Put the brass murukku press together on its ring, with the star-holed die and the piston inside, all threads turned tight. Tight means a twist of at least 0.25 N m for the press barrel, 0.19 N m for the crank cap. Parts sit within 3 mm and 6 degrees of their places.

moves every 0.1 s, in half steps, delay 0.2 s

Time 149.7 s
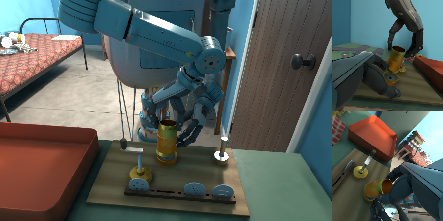C530 R503588379510599496407510535046t516516624i521578626m504578625e458512374 L508606389421553470474515595073t515498625i521411626m504408625e559578496

hold
Li501500500
Li500501500
hold
L494510498
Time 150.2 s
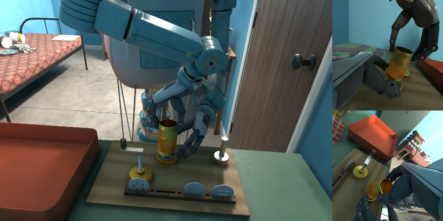C530 R503588379510599497407510535046t516516624i521578626m504577625e458512374 L508608382421553470474515595075t515498625i522408625m504408625e559578489

L483524493
L477532492
L475532491
L483522493
L492510498
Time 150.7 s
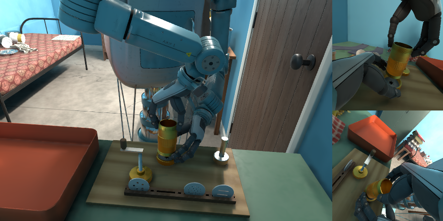C530 R503588379510599497407510535046t516516624i521578626m504577625e458512374 L506612381421553470474516595074t515498625i521408625m504408625e559578486

hold
hold
Rt500527494i499482496 L500500500
Lt501493500m500509500
Lt502482500m500514500
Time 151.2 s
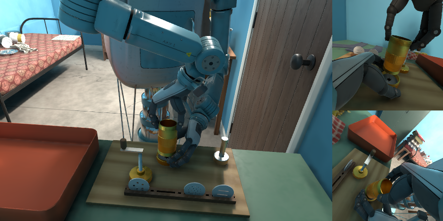C530 R503588379510599497407510535046t516516624i521578626m504577625e458512374 L503615380421553470474516595074t515498625i521409625m504408625e558578484

Lm500514500
Lm500513500
Lt502482498m500514499
Lt502480497
hold
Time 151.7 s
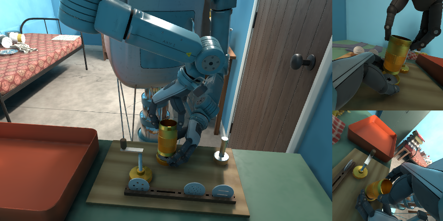C530 R503588379510599497407510535046t514516624i521577626m504577625e458512374 L503615380421553470474516595061t517489625i521409625m504417626e558578484

Lt500482498
Lt499483498m501515497
Lt498484498
hold
hold
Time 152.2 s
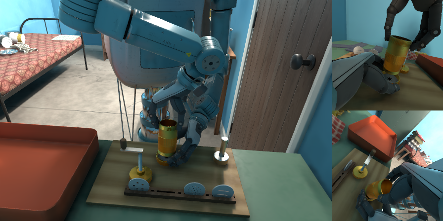C530 R503588379510599497407510535046t514516624i521577626m504577625e458512374 L503614380421553470474516595059t519486625i521409625m504416627e558578484

R500510500 L498502499494500498500
R498520499 L499504502490500497500
R498516499500498500500 L500504500492500498500
Rt503528493i499482496m501491499
hold
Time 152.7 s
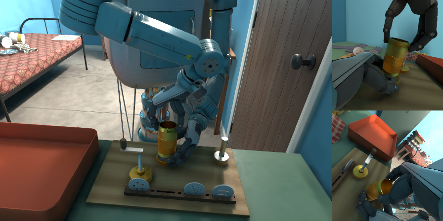C530 R503590379510599497407510535046t514516624i521577626m504577625e458514374 L503615380421553468474519595059t518486625i521409625m504416627e561578483

hold
R501502496511500499500
R500506492519500499500
R500508494515500500500
R499510498506500500500 Lt498484498
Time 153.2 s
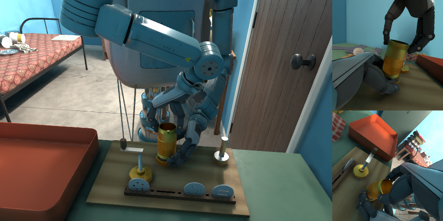C530 R503591379510600499406509534046t514516624i521578626m504578625e458515374 L503615380422553467474521594059t519486625i521408625m504416627e562578483

R500508500
R500508500
R500508500
R500508500
R501510498t503526494
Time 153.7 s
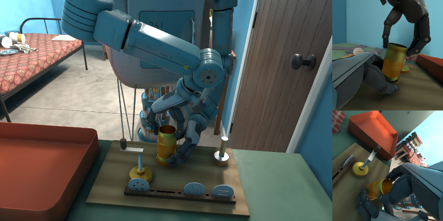C530 R503593378510599506407507535046t515517624i521578626m504578625e458517374 L503615380422553467474521594059t519486625i521409625m504416627e562578483

R501510498500502500500
R500510500500508500500
R498510499500518500500
R498510499500534500500
R498510499500554500500e482510497
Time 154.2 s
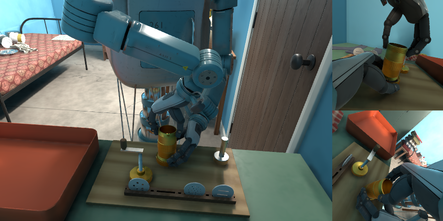C530 R503593378511599506408508538046t514517624i521578626m504578625e458517374 L503615380422553467474521594059t519486625i521408625m504415627e562578483

R498510499500578500500e468512495
R500510500500598500500t506527494i499481496m501489498e450514493
R499506502500610500500e434516492
R499500504500612500500
R499500504500610500500e416506498
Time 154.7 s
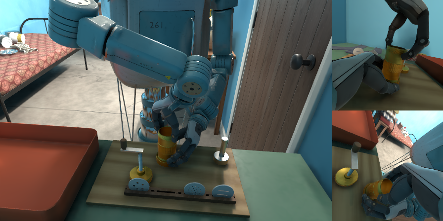C530 R503595378512599499447508585046t515516624i521578625m504578625e451520373 L503615380421553467475521594058t519485625i521409625m504415627e562577483

R501500504501610498500
R501500504501610498500e414496503
R501500502501608498500
R501500502500602500500
R503500503500596500500e448480507
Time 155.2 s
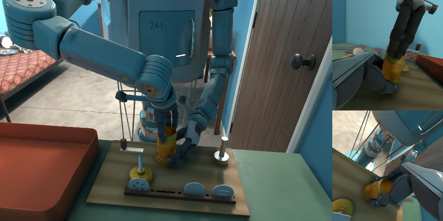C530 R502595379506599489541508591046t516516624i521577625m504577625e430521373 L503615380421553467475521595059t519485625i521409625m504415627e562578483

R504502501500590500500
R503502503502586499500e466504511
R503502503502586499500e466536520
R504502501500588500500
R504502501500590500500
